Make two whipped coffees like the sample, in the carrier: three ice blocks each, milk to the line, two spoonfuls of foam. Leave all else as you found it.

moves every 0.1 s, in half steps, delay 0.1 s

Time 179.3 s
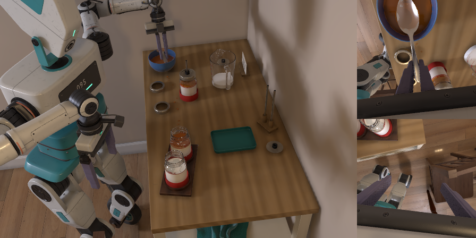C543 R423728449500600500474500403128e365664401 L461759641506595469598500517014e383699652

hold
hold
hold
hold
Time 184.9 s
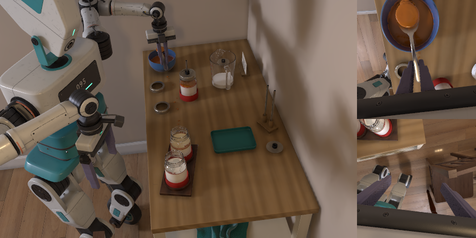C543 R423728449500600500474500403128e365663401 L461767644501600495598500517014e385694653

hold
hold
hold
hold
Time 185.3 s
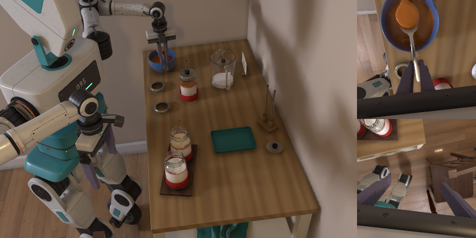C543 R423728449500600500474500403128e365663401 L461767644501600495598500517014e385694653

hold
hold
hold
hold
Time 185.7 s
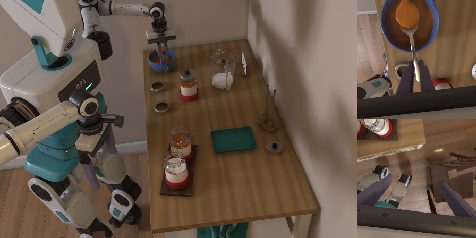C543 R423728449500600500474500403128e365663401 L461767644501600495598500517014e385694653

hold
hold
hold
hold
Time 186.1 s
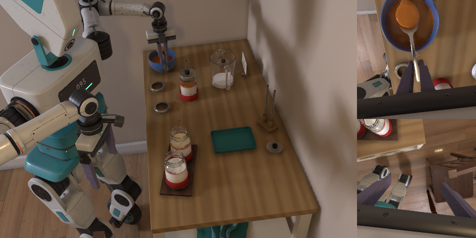C543 R423728449500600500474500403128e365663401 L461767644501600495598500517014e385694653

hold
hold
hold
hold
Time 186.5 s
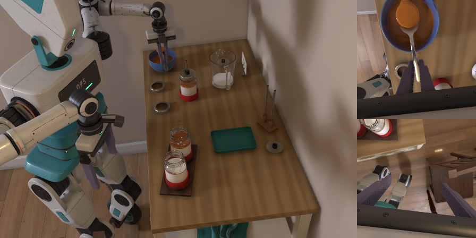C543 R423728449500600500474500403128e365663401 L461767644501600495598500517014e385694653

hold
hold
hold
hold
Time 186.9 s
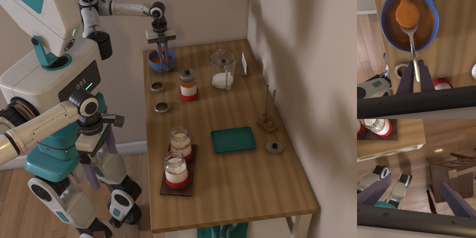C543 R423728449500600500474500403128e365663401 L461767644501600495598500517014e385694653

hold
hold
hold
hold
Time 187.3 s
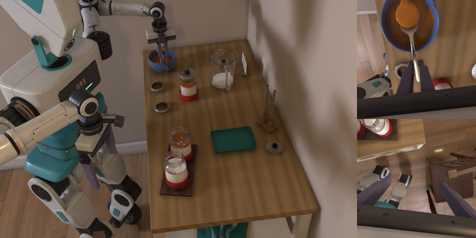C543 R423728449500600500474500403128e365663401 L461767644501600495598500517014e385694653

hold
hold
hold
hold
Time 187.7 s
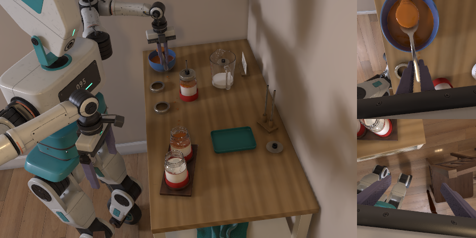C543 R423728449500600500474500403128e365663401 L461767644501600495598500517014e385694653

hold
hold
hold
hold
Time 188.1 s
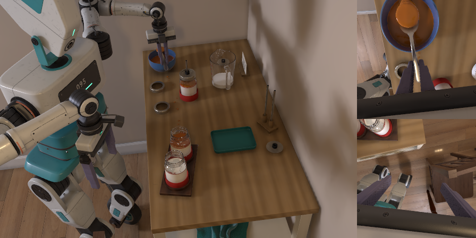C543 R423728449500600500474500403128e365663401 L461767644501600495598500517014e385694653

hold
hold
hold
hold
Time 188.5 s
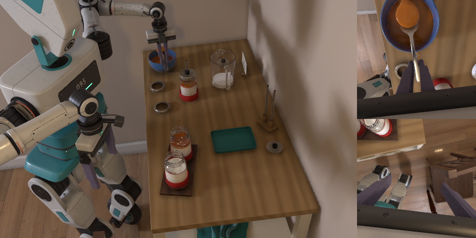C543 R423728449500600500474500403128e365663401 L461767644501600495598500517014e385694653

hold
hold
hold
hold
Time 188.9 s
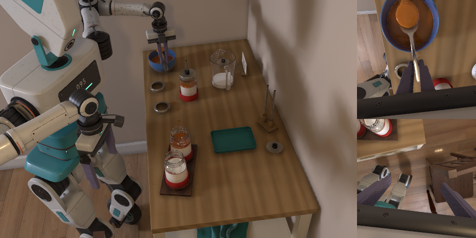C543 R423728449500600500474500403128e365663401 L461767644501600495598500517014e385694653

hold
hold
hold
hold
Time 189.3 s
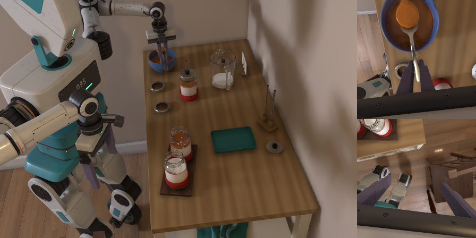C543 R423728449500600500474500403128e365663401 L461767644501600495598500517014e385694653

hold
hold
hold
hold
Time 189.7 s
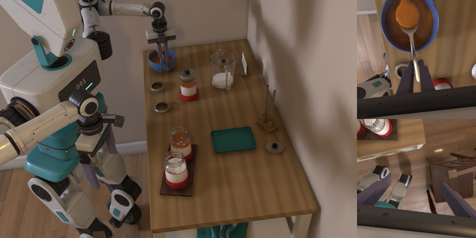C543 R423728449500600500474500403128e365663401 L461767644501600495598500517014e385694653

hold
hold
hold
hold
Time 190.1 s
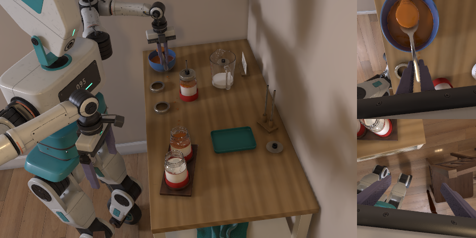C543 R423728449500600500474500403128e365663401 L461767644501600495598500517014e385694653

hold
hold
hold
hold
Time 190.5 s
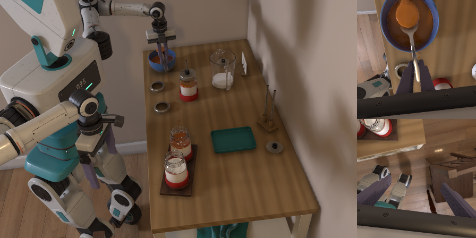C543 R423728449500600500474500403128e365663401 L461767644501600495598500517014e385694653

hold
hold
hold
hold
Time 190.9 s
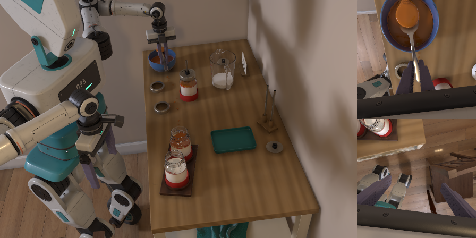C543 R423728449500600500474500403128e365663401 L461767644501600495598500517014e385694653

hold
hold
hold
hold
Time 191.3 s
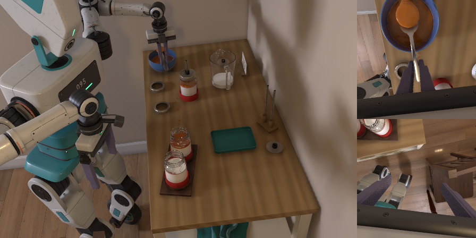C543 R423728449500600500474500403128e365663401 L461767644501600495598500517014e385694653

hold
hold
hold
hold
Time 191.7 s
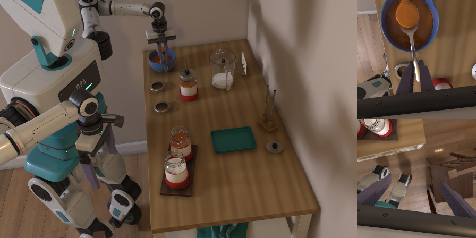C543 R423728449500600500474500403128e365663401 L461767644501600495598500517014e385694653

hold
hold
hold
hold
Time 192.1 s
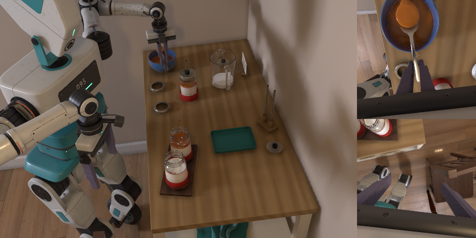C543 R423728449500600500474500403128e365663401 L461767644501600495598500517014e385694653

hold
hold
hold
hold
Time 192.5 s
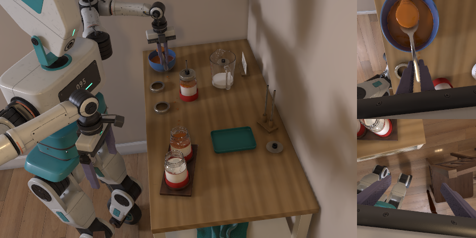C543 R423728449500600500474500403128e365663401 L461767644501600495598500517014e385694653

hold
hold
hold
hold
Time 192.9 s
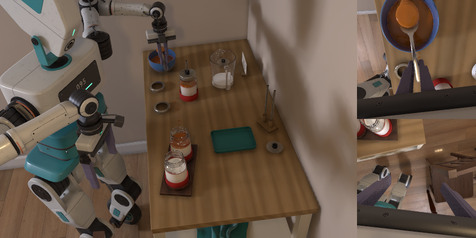C543 R423728449500600500474500403128e365663401 L461767644501600495598500517014e385694653

hold
hold
hold
hold
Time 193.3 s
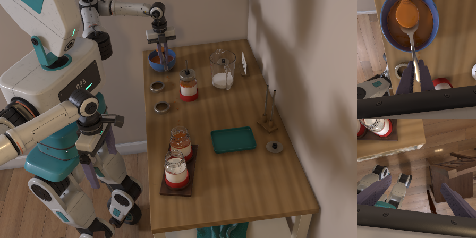C543 R423728449500600500474500403128e365663401 L461767644501600495598500517014e385694653

hold
hold
hold
hold
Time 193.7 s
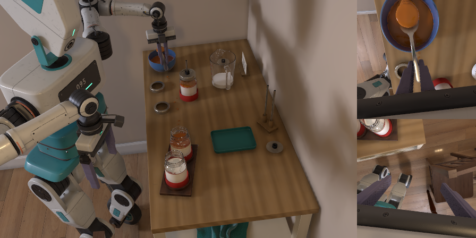C543 R423728449500600500474500403128e365663401 L461767644501600495598500517014e385694653

hold
hold
hold
hold
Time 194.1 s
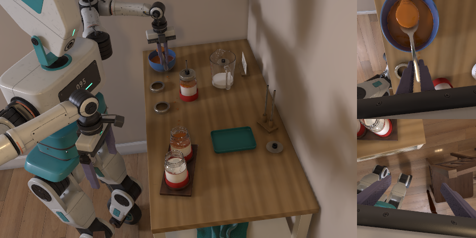C543 R423728449500600500474500403128e365663401 L461767644501600495598500517014e385694653

L501496494504502502500
L503492488506502501500
L507482475
L512468461
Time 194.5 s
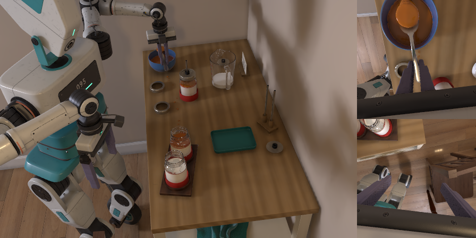C543 R423728449500600500474500403128e365663401 L461766643500600498599500517014e386694653

L516454444500502500500e529498505
L519446432498504500500e537506508
L524444419496504500500
L527448413496504500500
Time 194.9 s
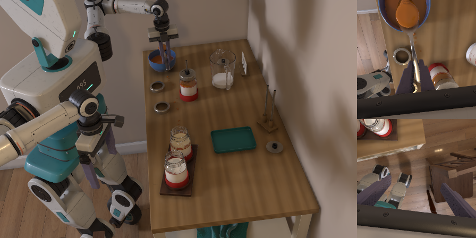C543 R423728449500600500475500403128e365664402 L465755629501600497599500515014e392694654

L526462405498506500500
L530474400498506498500
L528486399498506498500
L526496397498506498500
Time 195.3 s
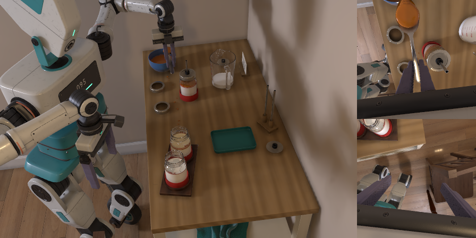C543 R423728449500600500474500403128e365663401 L471748608501600496599499511014e409692656

L521500395498506498500
L515500394498506500500
L509498395498506500500
L505500395498506500500
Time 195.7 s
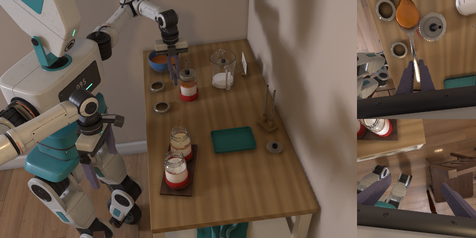C543 R423728449500600500474500403128e365663401 L475748585501600496600499506014e432694651

L503500393500506500500
L503500393500506500500
L501500393498506500500e594510420
L497500394498506500500e586502413
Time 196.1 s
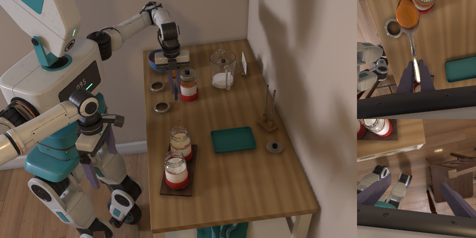C543 R423728449500600500474500403128e365663401 L476748561500600496600500502014e457698637

L497498394500506500500
L497498394500506500500
L497500394498506500500
L497500394498506500500
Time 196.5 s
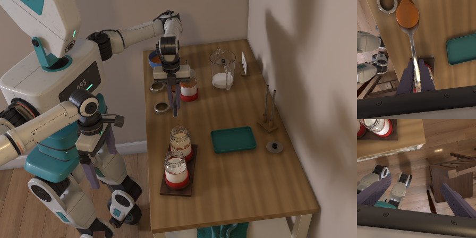C543 R423728449500600500475500403128e365664402 L476748537500600496600500497014e474699616

L497498394498508498500
L497498394496508498500
L497496396494506499500
L496494402492506499500
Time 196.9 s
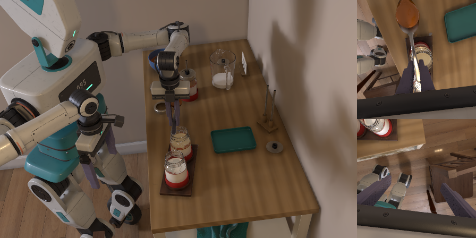C543 R423728449500600500474500403128e365664402 L475748514500600495600500492014e483699592

L498496418
L499500434500504500500
L499504448504504500500
L500506458504502500500
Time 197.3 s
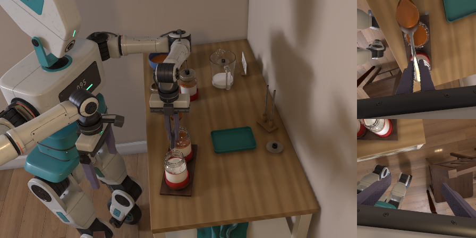C543 R423728449500600500474500403128e365664402 L474747497499600493599500489014e484698575

L500504462502502500500
L500502462
L500500462498502498500
L498502464496502498500
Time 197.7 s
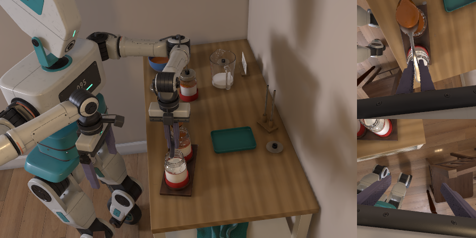C543 R423728449500600500474500403128e365664402 L474748488499600495599500487014e483698565

L499508474498502500500
L501514486502502500500
L499510494
hold
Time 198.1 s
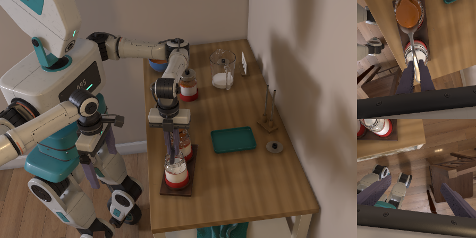C543 R423728449500600500474500403128e365664402 L474750483500600495599500486014e482698560

hold
hold
hold
L500498502498500500500
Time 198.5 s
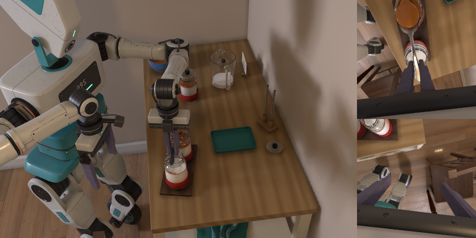C543 R423728449500600500474500403128e365664402 L474750483500600494599499486014e482698559

L502494502494500501500
L502488502486500503500
L502482504478500504500
L501474506468500505500
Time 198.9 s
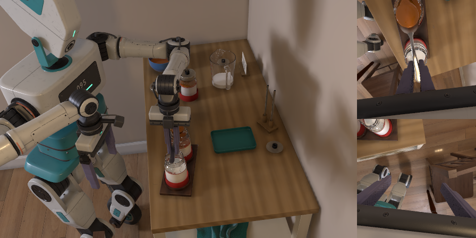C543 R423728449500600500474500403128e365664401 L474748483498599487599500486014e483699563

L501468506462500506500
L503466506461500508500
L503466508459500508500
L504470516458500506500
